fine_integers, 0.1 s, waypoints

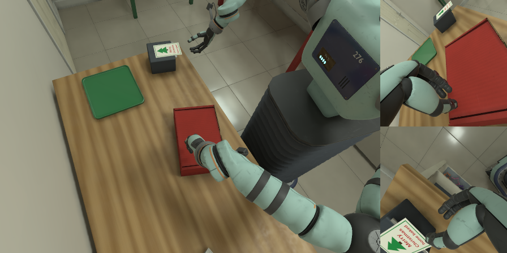R 374 -436 82, 97 4 -26, -26 0 -97, 36, tips 13 15 105, 18 64 105, 3 64 105. L 512 82 136, 0 0 -100, -30 95 0, 12, tips 13 -27 105, 18 -52 105, 3 -52 105. Base. Camera 628 312 759, -17 -45 -87, -96 28 5
37393,-43632,8192,-14131,13674,-10415,3642,1286,1466,10460,1765,6357,10518,332,6379,10504,51199,8161,13623,4746,-31049,62,1224,1291,-2694,10469,1767,-5164,10547,331,-5192,10513,0,0,0

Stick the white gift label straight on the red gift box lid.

39426,-43799,7592,-14120,13579,-10508,3699,1266,1447,10458,1777,6343,10531,328,6458,10475,51309,8172,13727,4916,-31029,1,1308,1277,-2623,10463,1765,-5206,10577,333,-5212,10522,-4,27,3
